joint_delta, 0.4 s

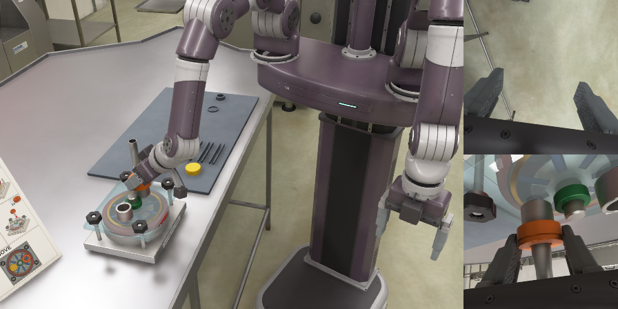R joints -4 52 32 75 112 -50 -29, 481 -319 937, 1 -71 -71, 100 3 -1, 55. L joints 21 26 27 108 0 19 -21, 377 311 993, 0 0 -100, 0 100 0, 94. Torso joints 831. Base. Camera 1070 435 1630, -65 -51 -56, -60 80 -3

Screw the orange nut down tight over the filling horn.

R501510488490527489490517 L500501500499500501500500 B500500500
